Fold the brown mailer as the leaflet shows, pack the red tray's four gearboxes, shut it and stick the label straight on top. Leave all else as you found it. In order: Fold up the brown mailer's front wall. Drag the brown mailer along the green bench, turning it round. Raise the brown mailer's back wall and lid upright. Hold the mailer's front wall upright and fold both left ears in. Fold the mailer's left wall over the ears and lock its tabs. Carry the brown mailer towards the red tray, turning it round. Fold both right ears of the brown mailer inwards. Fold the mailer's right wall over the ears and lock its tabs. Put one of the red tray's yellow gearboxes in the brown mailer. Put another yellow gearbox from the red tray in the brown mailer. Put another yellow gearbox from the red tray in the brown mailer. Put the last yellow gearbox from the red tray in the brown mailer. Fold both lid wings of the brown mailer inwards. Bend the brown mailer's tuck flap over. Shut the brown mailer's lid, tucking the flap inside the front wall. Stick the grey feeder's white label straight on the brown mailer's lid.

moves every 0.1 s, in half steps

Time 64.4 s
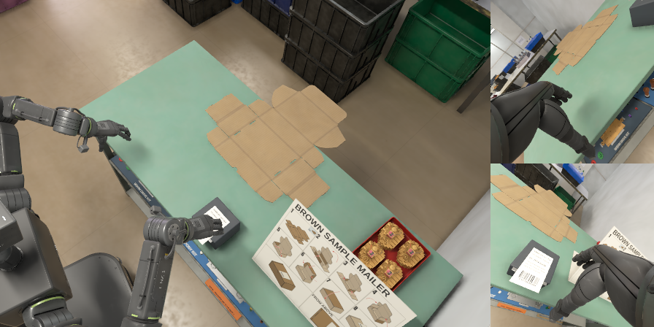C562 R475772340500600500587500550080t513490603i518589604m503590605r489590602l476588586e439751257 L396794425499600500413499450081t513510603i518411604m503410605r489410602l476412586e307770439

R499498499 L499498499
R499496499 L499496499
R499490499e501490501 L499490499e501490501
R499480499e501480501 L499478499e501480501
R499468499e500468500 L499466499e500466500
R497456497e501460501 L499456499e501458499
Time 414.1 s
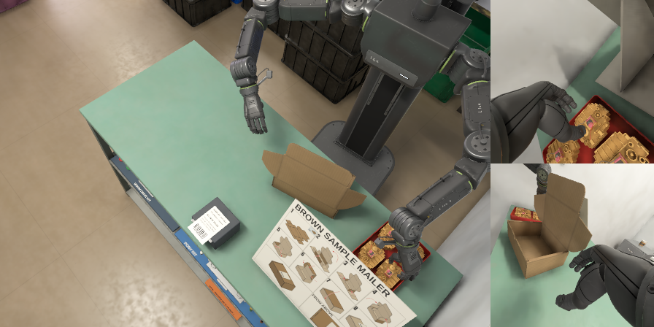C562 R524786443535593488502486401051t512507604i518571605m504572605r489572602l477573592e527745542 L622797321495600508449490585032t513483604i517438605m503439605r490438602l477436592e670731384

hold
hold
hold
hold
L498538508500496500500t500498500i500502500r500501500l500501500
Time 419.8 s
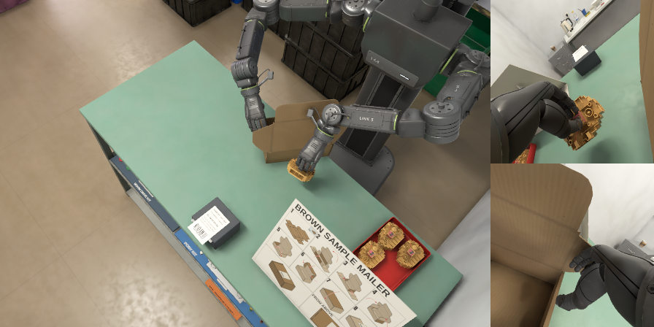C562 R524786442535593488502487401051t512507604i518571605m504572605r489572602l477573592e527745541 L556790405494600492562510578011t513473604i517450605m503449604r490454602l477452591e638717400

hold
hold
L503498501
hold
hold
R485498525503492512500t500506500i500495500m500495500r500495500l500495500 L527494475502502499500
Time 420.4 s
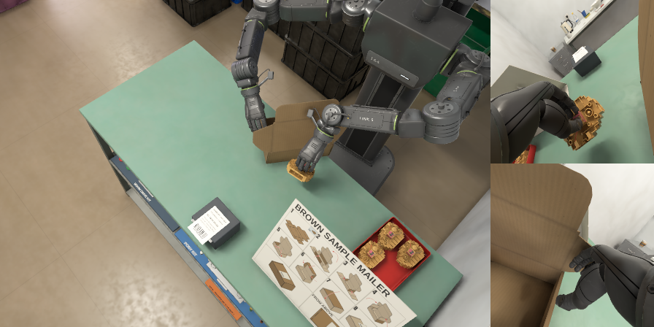C562 R525786442535593488502487401051t512507604i518571605m504572605r489572602l477573592e527745541 L556790405494599491562511577011t513473604i517450605m503449604r490454602l477452591e637717400

R471498552504484523500 L552488447
R479500573505478532500i500495500m500495500r500495500l500495500 L573484428503504498500
R506504576506476534500t500504500i500495500m500495500r500495500l500496500 L581484426503504498500e590482455
R540508567506476534500t500500501i500499500m499498500 L587486431505506497500e590480463
R568514555508476533500t500504500i500498500 L592490443504506495500
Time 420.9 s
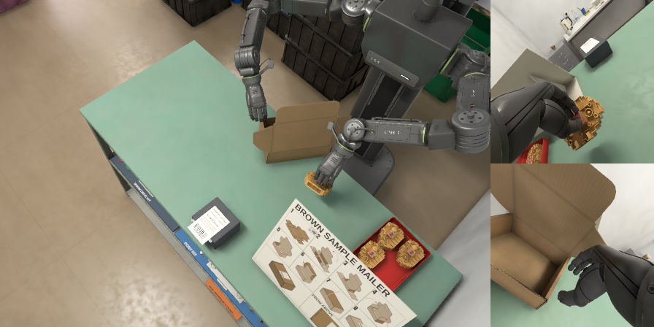C562 R524787456513599496521493402038t512514605i518565605m503565605r489564602l477565592e529741551 L571787391495600494565508575011t512473604i517450605m503449604r490454602l477452591e653714391

R582522544508480528500t500501500i500498500m500498500 L598492453504506495500
R583532537506484522500t500503499m500499500 L604496463504504495500
R565550526504490514500t501508499i500496500m500497500 L605496469505504497500e605490481
R543572516t500501500i500499500m500500501 L606496474504504495500e608494486
R521586508t500498500i500501500m500499500 L606496474504506495500e615514489
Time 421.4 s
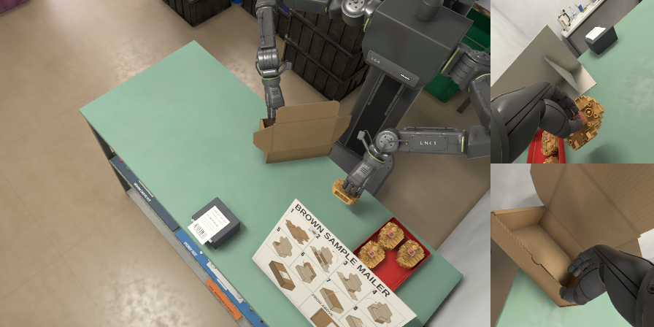C562 R537798463500600500530500405030t513519604i518561605m503563606r489563602l477565592e531740557 L593786383497600497568504573011t512473604i517450605m503449604r490454602l477452591e676712386

R509592504t500500501i500498500m500498500r500497500l500497500 L607498476
R504582502t500503500i500495500m500494499r500495500l500495500 L606498474504504495500e622534501
R503568501m500495500r500495500l500495500 L602498476502504496500e616532510
R503546501t500504500i500495500m500495500r500495500l500495500 L573498482502504496500e583524511
R503530501501500502500t500504500i500495500m500496500r500495500l500495500
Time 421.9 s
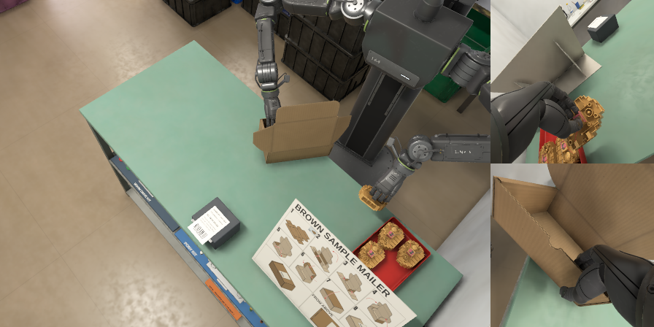C562 R537813463500600500530500405023t513521604i518556605m503557605r489558602l477560592e531745555 L612786378499600499570501571011t512473604i517450605m503449604r490454602l477452591e701718387

R500522500504500502500i500495500m500495500r500495500l500495500
R498520501t500504500i500495500m500495500r500495500l500495500 L501498502
R500518500505500501500t500504500i500495500m500495500r500495500l500495500
R503516501t500504500i500495500m500495500r500495500l500495500
R503516501504500502500t500504500i500495500m500495500r500495500l500495500
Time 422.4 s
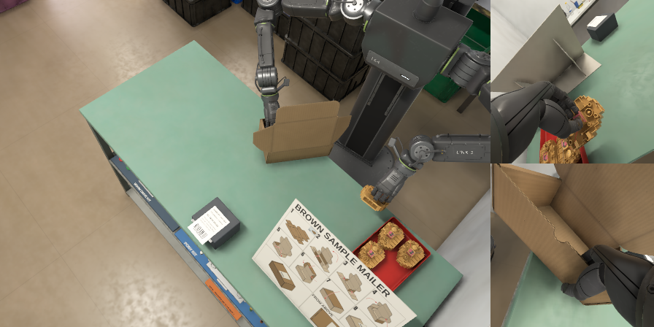C562 R537818463499600503530503405009t513527604i518548606m503549605r489549602l477551592e531748553 L614786378500600500571500571011t512473604i517450605m503449604r490454602l477452591e703718387

R503516501504500502500t500504500i500495500m500495500r500495500l500494500
R501512502t500504500i500500499m500495500r500495500l500494500
Rt499504500i500501500m500495500r500495500
Rt499505500r500497500
Rt500501500m500499500r500497500l500498500
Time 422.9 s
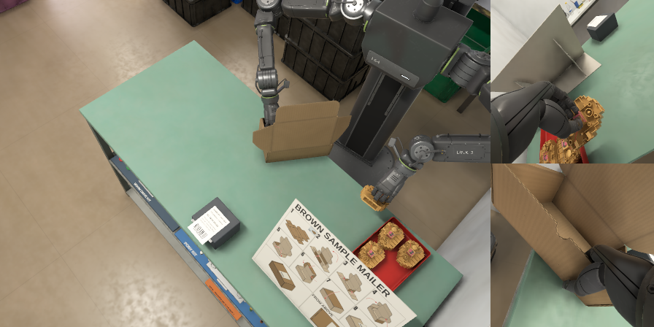C562 R537820463499600505530505405001t513532605i518547606m503544606r489542602l477544592e531749552 L614786378500600500571500571011t512473604i517450605m503449604r490454602l477452591e703718387

Rt501505498i499497499m500498499r500497500l500497500
Rt501510496i499494498m500497498
Rt501513495i499493497m501496497r501497499
hold
Rt501513495m501495498r501497498l500499500
Rt501517493i500492497m500494497
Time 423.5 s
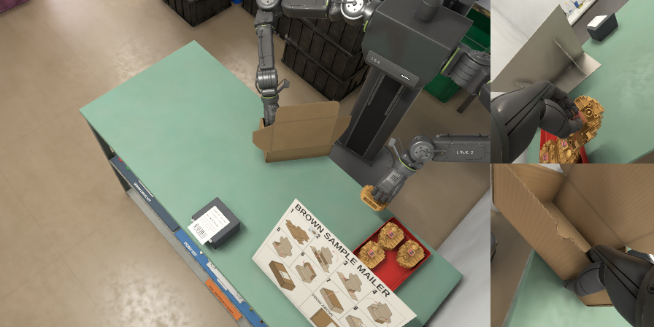C562 R537820463498600505530505405000t513533604i517545605m504543605r490541602l477541592e531749552 L614786378500600500571500571011t512473604i517450605m503449604r490454602l477452591e702718387

Rt504530484i500485493m500490495r501496498
Rt506540471i499478488m501487492r501494497
hold
Ri501477487m503487493
Rt505538472i499476486
hold
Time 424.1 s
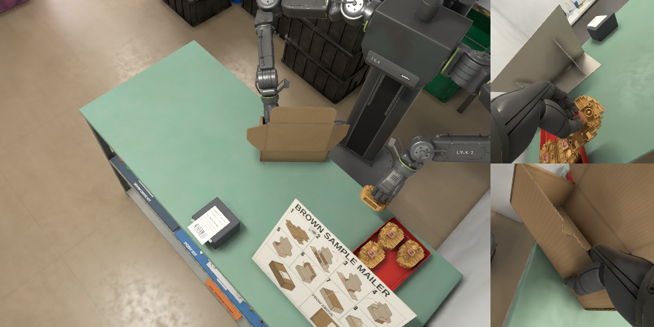C562 R537820463499600505530505405000t515535603i518545605m503542605r490538601l477541592e531749552 L614786378500600500571500571011t512473604i517450605m503449604r490454602l477452591e702718387

Rt504538472m502487492
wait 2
R502484503487500501500
R504470502477502500500
R510462494477512500500
R521466480487524501500
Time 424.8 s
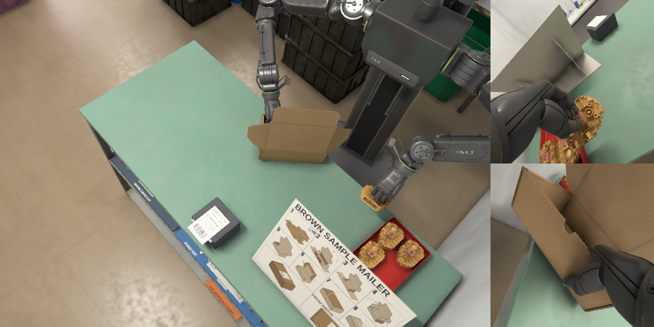C562 R538815462498600494527495404000t516535603i518545605m503541605r490538601l477541592e532746556 L614786378500600500571500571011t512473604i517450605m503449604r490454602l477452591e703718387

R526476470496532500500t502538472r500498499
R529488466498534501500
R531494465500536500500
R529498466498536501500e496526470
R529496466497536499500
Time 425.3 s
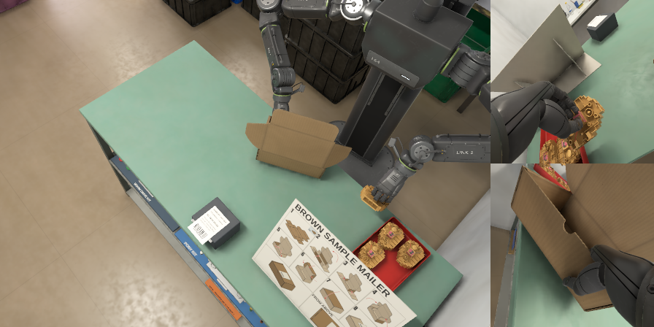C562 R544813455496600494501495400000t515535603i518545605m503541605r490538601l477541592e531750552 L614786378500600500571500571011t512473604i517450605m503449604r490454602l477452591e702718387

R529498466497536499500
R529498466497536499500
R529498466498538501500
R529498466498536501500
R530500468500536500500
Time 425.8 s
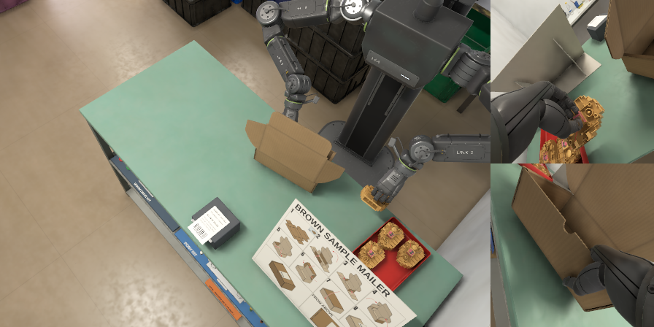C562 R549813448495600495477494403000t515535603i518545605m503541605r490538601l477541592e532759544 L614786378500600500571500571011t512473604i517450605m503449604r490454602l477452591e702718387

R530508468498536501500t501538473
R528518469500534500500
R519530477509524492500
R508536486519512484500
R501532495517504485500
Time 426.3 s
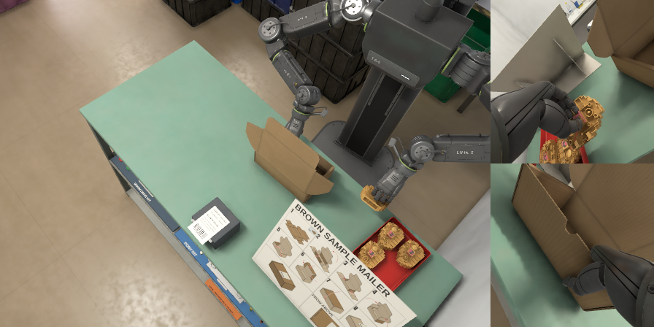C562 R554819442500600502456502410000t515535603i518545605m503541605r490538601l477541592e534768533 L614786378500600500571500571011t512473604i517450605m503449604r490454602l477452591e702718387

R500524500
R499514503
hold
hold
hold
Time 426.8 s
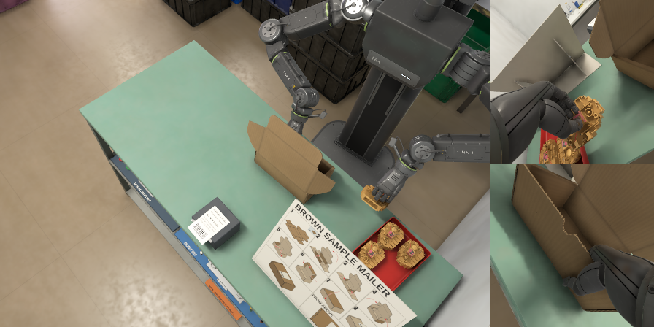C562 R554820442502600504456504410000t515535603i518545605m503541605r490538601l477541592e534768531 L614786378500600500571500571011t512473604i517450605m503449604r490454602l477452591e702718387

L467500527499502503500
L435502551498504504500
L409504573498506504500
Rt500538473i498476486m502487492r501499500 L402502578496506505500e383494491
L401502576496506505500
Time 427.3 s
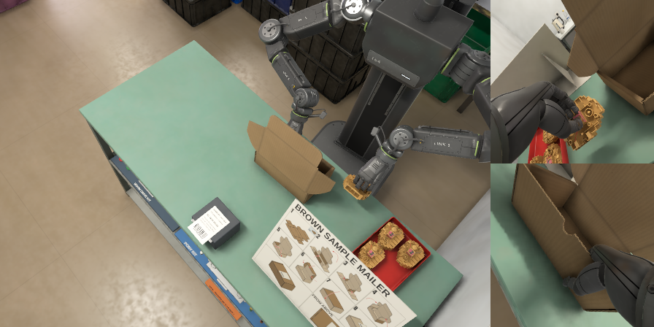C562 R554820442502600504456504410000t515535603i517545605m503541605r490538601l477541592e534769531 L599786390498600498573503568011t512473604i517450605m503449604r490454602l477452591e688718384

L401504571496508505500
L396504567496508505500
L394504564497508507500e383510519
L392504560497506507500e385508527
L392506553497506507500e391510533
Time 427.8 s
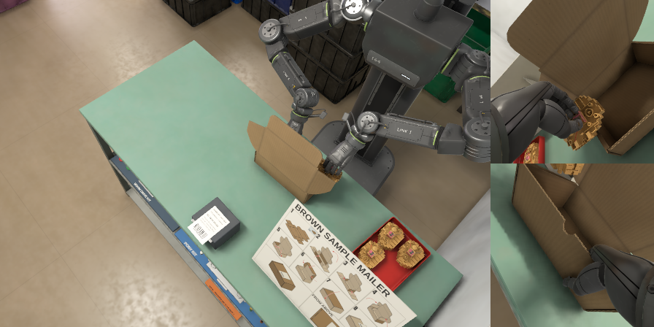C562 R554820442502600504456504410000t515535603i517545605m503541605r490538601l477541592e534768531 L576788403494600495576507564011t512473604i517450605m503449604r490454602l477452591e662719387

L389510536496506505500e402516535
Re499498498 L392516518496508505500e412526536
L421534501e438536525
L456552493e464542514
L484566489e479546508
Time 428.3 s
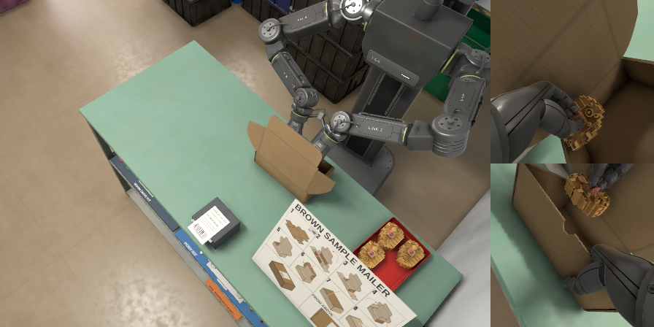C562 R554820442502600504456504410000t515535603i517545605m503541605r490538601l477541592e534768531 L558793407493600494578509561011t512473604i517450605m503449604r490454602l477452591e645724394

L493572488499500503500e489546504
Rt499538473i498475485m502486491r500499499 L492572486
L490570487
L491552489
L492534491
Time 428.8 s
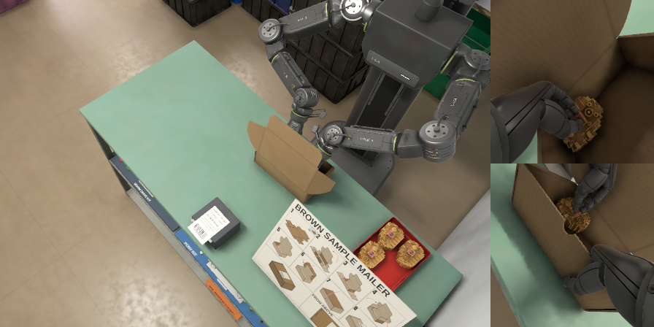C562 R554820442502600504456504410000t514535603i518545605m503541605r490538601l477541592e534768531 L556808404492599494578510561011t513474604i517450605m503450604r490454602l477452591e642734395

L492520491
L492516491m500502500r500499500
Lt500493498i500503499m500499500r500496500l500497501
L498508497t499500500i500496501m500494501r500495500l499492501
Lt499504501i501492501m500491502r500491501l500491500
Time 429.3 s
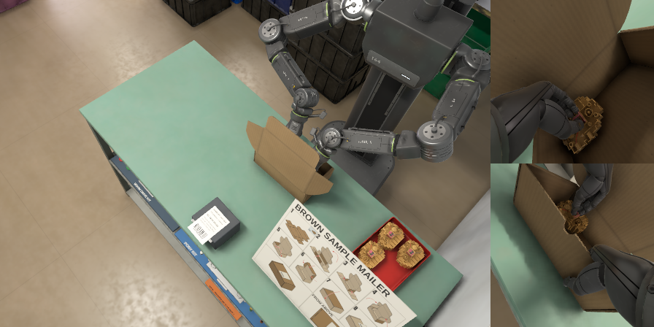C562 R554820442502600504456504410000t514535603i518545605m503541605r490538601l477541592e534768531 L555810403492599494578510561014t513475604i517449605m503448604r490451602l476447592e641736396

Lt499505501i501492501m500492501r500490500l501492500
Lt499506501m500493501r500491500l501494500
Rt498537473r499500500 L501508497t499507501i500498500m500493501
Lt499508501
Lm500494501
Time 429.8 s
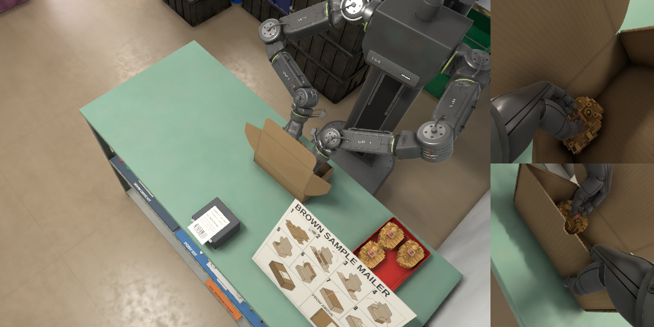C562 R554820442502600504456504410000t514535603i518545605m503541605r489538601l477541592e534768531 L555811403491599494578511561020t513475603i518443605m503444605r490441602l477440592e641737396

Lt499509502m500493501
L502502499t499510502
L508472505t499510502i500499500e502478496
Rr502496498 L516440511t498510502m500493501e513454487
Re501500502 L534416517504498495500t500502500e525436483
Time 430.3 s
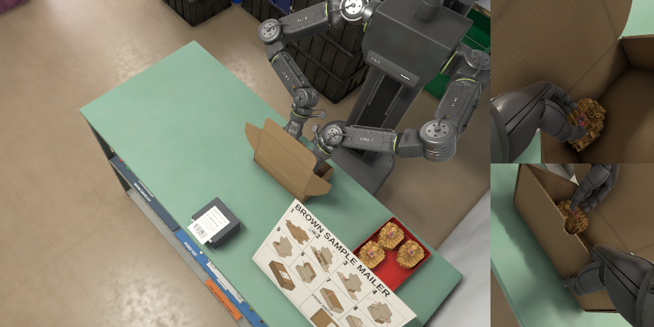C562 R554820442502600504456504410000t514535603i518545605m503541605r490537601l477541592e534768531 L556805404491599494578511561033t512485605i518442605m504438606r490441602l477440592e642734395

L549412520507496491500t500496500e535432481
L559418521511494487500t501494499m500502500
L559426521511496487500m500504499
L543448516507496489500m500505499
L524472509
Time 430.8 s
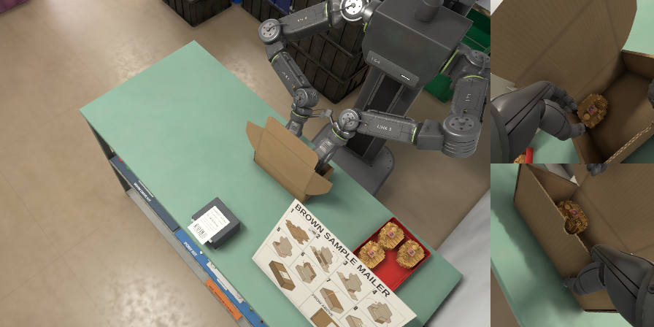C562 R554820442502600504456504410000t514535603i518545605m503541605r491537601l477541592e534768531 L566790408498600499577502564026t513480604i518442605m504440605r490441602l477440592e650721392

L509490504502500496500
hold
hold
R503500505t499531482i498481490m501490494r500498499 L532498483t500504500i500497500m500496500r500497500l500497500
R503492505t498511495i500493497m500496498r500499500 L562496467e558492477
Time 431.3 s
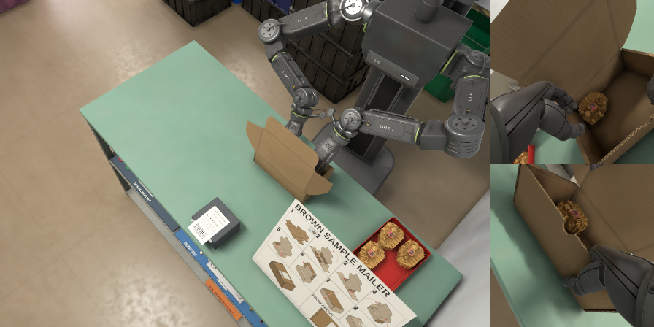C562 R554820442502600504456505410000t515535604i518545605m503541605r491538601l477541592e534768531 L570789407500600500577500564029t513481604i518440605m504440605r490440602l477438592e651720391

R502490503t500499500i500501500m500501500r500501500l500501500 L587496455t500503500e585490470
Rt499499500r500501500l500502500 L596494454500498500500e591490473
Rt499499500i499502500m500502500r500502500l500503500 L596496454500494500500e596492477
Rt499499500i500502500m500502500r500503500l500503500 L593494453502486499500e590494483
Rt499495500i500506500m500507500r500508500l500507500 L591496450503474498500e586498488
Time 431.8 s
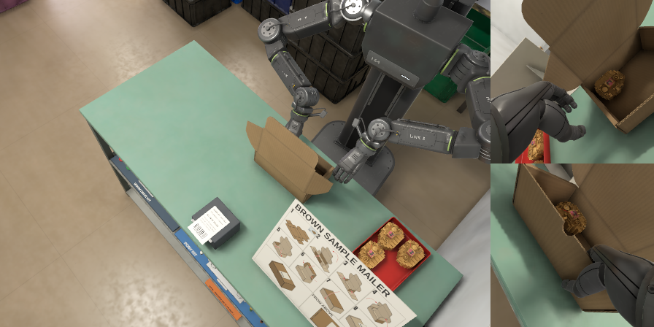C562 R554819442502600505456505410002t515532604i517548605m503544605r491540601l477543592e534767531 L587788398499600500575501567032t513483604i518439605m503438605r490438602l477437592e671718385

R501494502t498488500i500511500m500513500r500513501l500514500 L588496445503462498500e579498492
R501472502t498485500i500515500m500514500r499520501l500518500 L585500440503454498500
R501440502t499499500i500501500m500503500r499507501l500506500 L581502433503452498500
R501412502t499498500i500501500m500504500r499506500l500505500 L576504429503452498500
R501396502499498498500t500495500i500505500m500508500r500508500l500507500e474442492 L570504423503452498500e550506502
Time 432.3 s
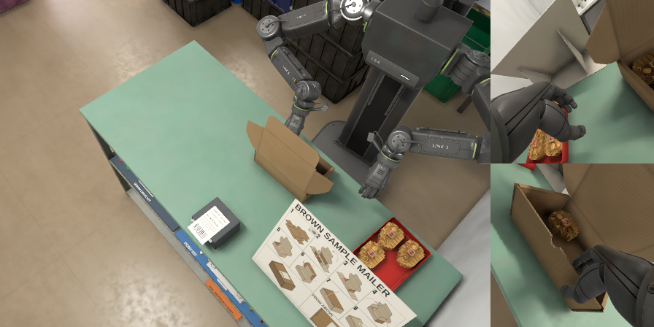C562 R554808442502600504456505410023t513522604i518558605m503557605r490557602l477559592e532765531 L607788383499600503547497588032t513483604i518439605m504438605r490438602l477437592e687719384

R488392512494496494500t500487500i500513500m500514500r500512500l500514500e473430514 L569506421503450498500e543504502
R473400525489494490500t500487500i500512500m500513500r500513500e477424547 L567506420503450498500e540504501
R451424546485492486500e492434591 L567506420503452498500e535508504
R430448563482490483500l500503499e507436620 L565506421503452498500e533508504
R418468573480490482500 L565506421503452498500e528506504
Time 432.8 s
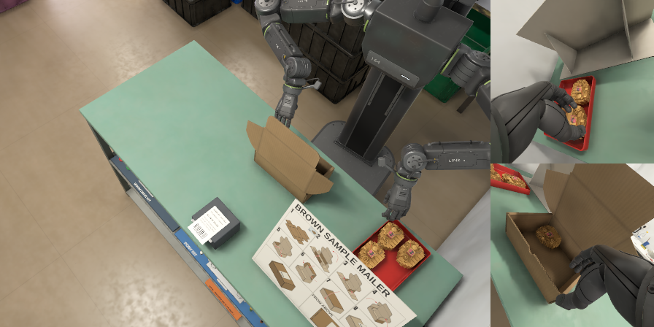C562 R545791450511599496462500408051t513508604i518571605m503571605r490572602l477573592e529750544 L621790365498600507513494599032t513483604i518439605m504438605r490438602l477437592e697720385

R411476577480490482500 L565506421503452498500
R411482577480490482500 L567506420503452498500
R410482575480490482500 L567506420503452498500
R410482575480490482500 L567510420502452499500
R414482570480492482500 L565514421502452499500e502510499
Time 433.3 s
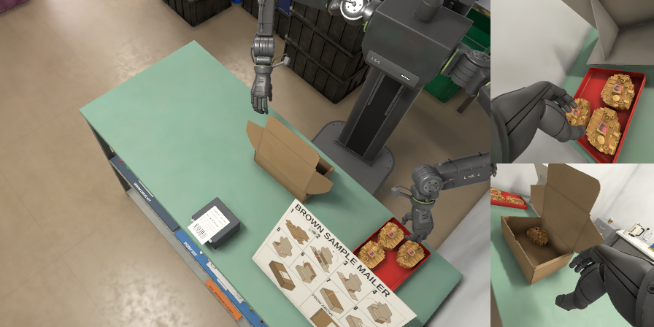C562 R526787465525595482469491406051t513507604i518572605m503571605r490572602l477574591e536735566 L635792348497600509477491597032t513483604i518439605m504438605r490438602l477437592e702723386

R439486550484494489500 L563528427502452499500e493512497
R469492526491498493500 L559538434502454499500e485516495
L541532456502468499500e485514495
hold
L507504496
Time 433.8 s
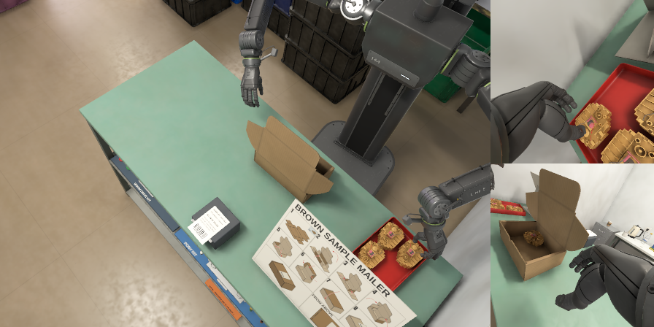C562 R520786470529593478469487406051t513507604i518572605m503571605r490572602l477574591e538731570 L644797337495599510453489588032t513483604i518439605m504438605r490438602l477437592e700725385

hold
R504498502
L501506502t500499500i500501500m500501500r500501500
L498542501499494498500t500495500i500502500
L495576503499490498500t500499500i500501500
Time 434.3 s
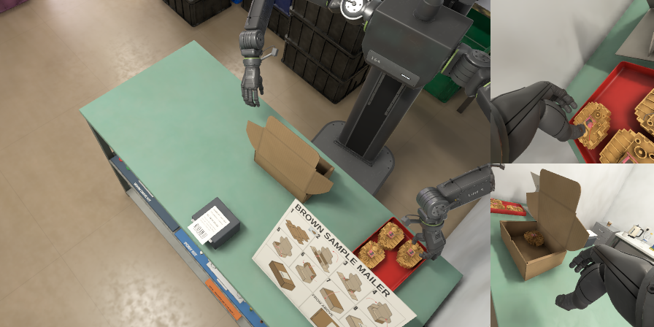C562 R520786470529593478469487406051t513507604i518572605m503571605r490572602l477574591e538731570 L644801337495599509452490587029t513481604i518440605m504439605r490439602l477437592e700726385

L496582505
L499562503498494501500
L501534502
hold
hold
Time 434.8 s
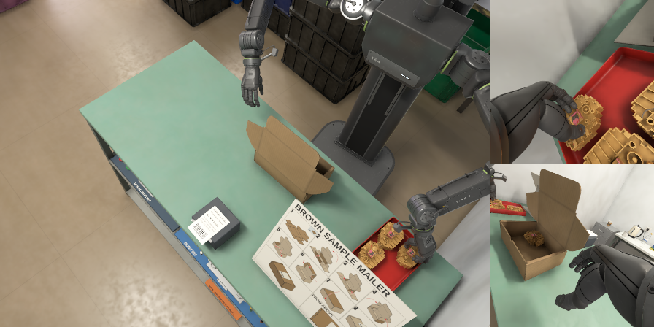C562 R520786470529593478469487406051t513507604i518572605m503571605r490572602l477574591e538731570 L643812337495600508449490585030t512482604i518440605m504439605r490439602l477437592e695732384

Lt500498500i500502500m500502500r500502500l499501500
Lt500496500i500505500m500504500r500504500l499503500
Lt500496500m500504500r500504500l500503500
Lt500496500i500505500m500504500r500504500l500504500
Lt500496500i500505500m500504500r500504500l500505500
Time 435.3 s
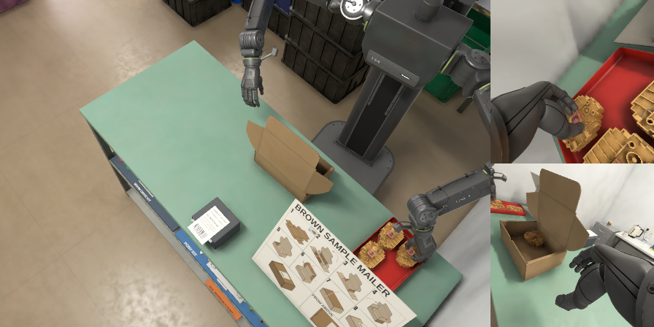C562 R520786470529593478469487406051t513507604i518572605m503571605r490572602l477574591e538731570 L643812337495600508449490585021t513478604i518445606m504444605r490444602l477441592e695732384

Lt500498500i500501500m500504500r500504500l500505500
Lt500501500m500504500r500504500l500506500
Li500499500m500504501r500504500l500506500
Lt500495499i500504499m500499500r500504500
Lt501488497i499506498m500500499r500503500
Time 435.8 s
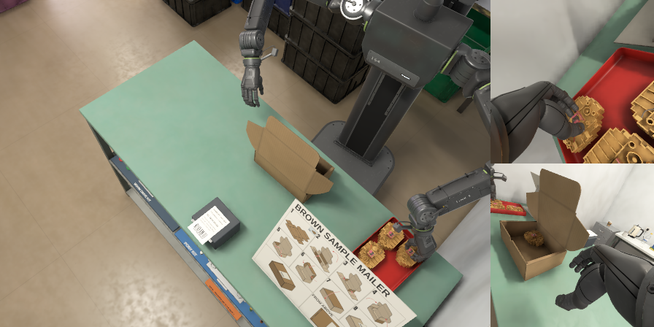C562 R520786470529593478469487406051t513507604i518572605m503571605r490572602l477574591e538731570 L643812337495600508449490585019t513478605i518446605m504447605r490450602l477449592e695732384

Lt501484496i499508498m500501499
Lm500503499
Li500508498
Li500509497m500505498r500501500l500501500
L503500501
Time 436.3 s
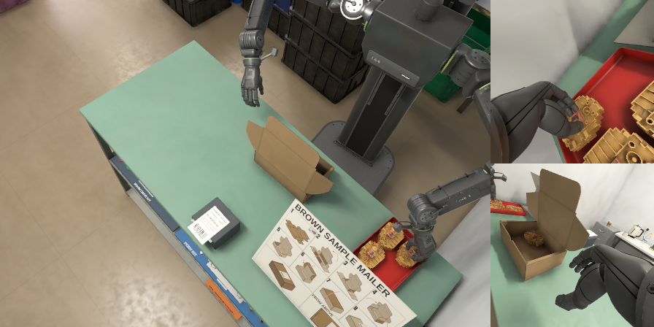C562 R520786470529593478469487406051t513507604i518572605m503571605r490572602l477574591e538731570 L643812337495600508449490585017t512476604i518446605m503446605r490452602l477450592e695732384

hold
L503498501
L501488502
Re499504498 L501474502e502484499
L501450502e508472502
L501428502
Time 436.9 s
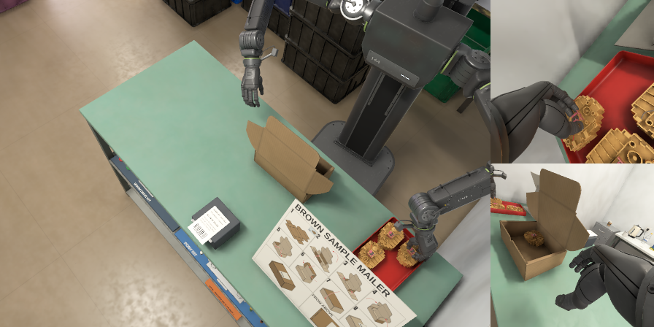C562 R520786470529593478469487406051t513507604i518572605m503571605r490572602l477574591e538731570 L643808337495600508449490585017t512476604i518446605m503446605r490452602l477450592e696729384

L501410502
L497406507e510452505
L484416524500506500500e501444506
L468432545500512500500e490440506
L454456563497524499500e489458504
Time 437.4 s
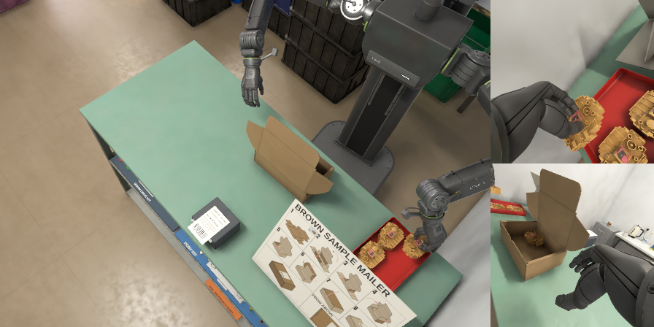C562 R520786470529593478469487406051t513507604i518572605m503571605r490572602l477574591e538731570 L642792339494600508450490586017t512476604i518446605m503446605r490452602l477450592e699719386

L444474573496534500500e488472503
L441490580494542501500e487484501
L441494580494544501500
L442498582494546501500
L439496581494546501500
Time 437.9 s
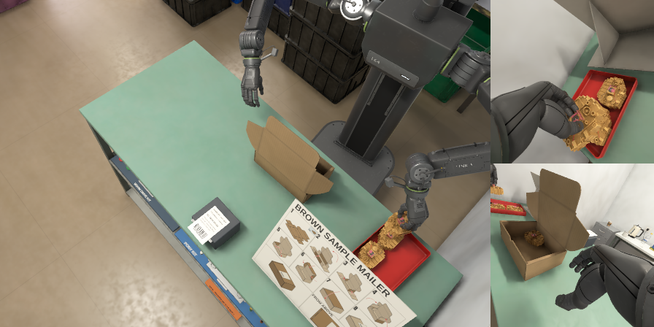C562 R520786470529593478469487406051t513507604i518572605m503571605r490572602l477574591e538732570 L628787357496600504478495597017t512476604i518446605m503446605r490452602l477450592e696715386

L439496581494546501500e468488498
L439496581494546501500
L441496580494546501500
L441496580494546501500
L440496578494546501500
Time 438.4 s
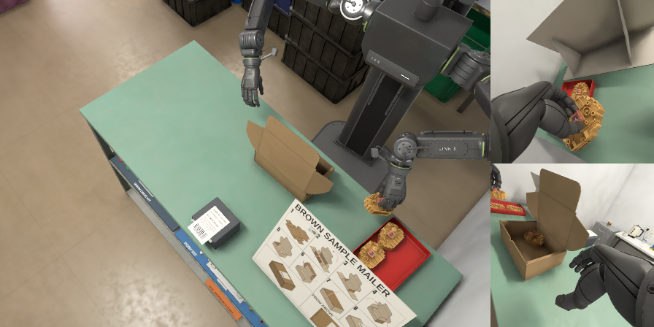C562 R520786470529593478469487406051t513507604i518572605m503571605r490572602l477574591e538732570 L614786374497600500513500599017t512476604i518446605m503446605r490452602l477450592e688713386

L437498578497546502500e447494501
L433500575497546502500e445490502
L430500570495546503500e438494505
L428500567494546501500e441504503
L426500563492546502500
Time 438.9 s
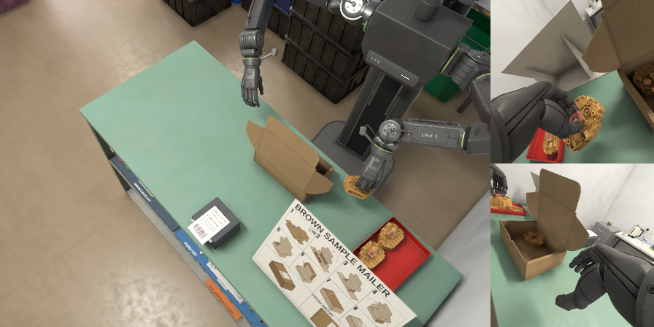C562 R520786470529593478469487406051t513507604i518572605m503571605r490572602l477574591e538731570 L599786389496600497546505589017t512476604i518446605m503446605r490452602l477450592e676711386

L425500561494546501500
L423500562495546503500
L422500561495544503500
L422502561493544504500e435504516
L423502558495534503500e429502522
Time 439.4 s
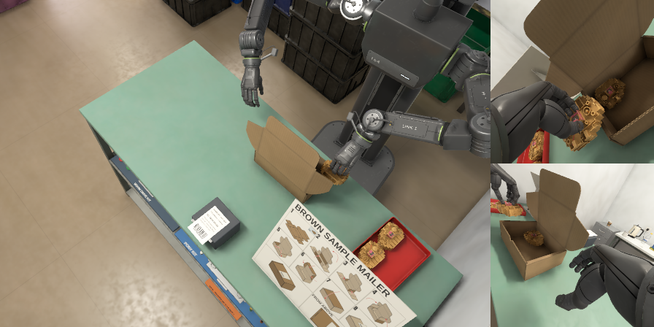C562 R520786470529593478469487406051t513507604i518572605m503571605r490572602l477574591e538731570 L582787403494600494573509568017t512476604i518446605m503446605r490452602l477450592e663713388

L423502558497522502500e422506526
L421502555e420512530
L417504552501504502500e415514537
L414506547e417518541
L414506543e417518548
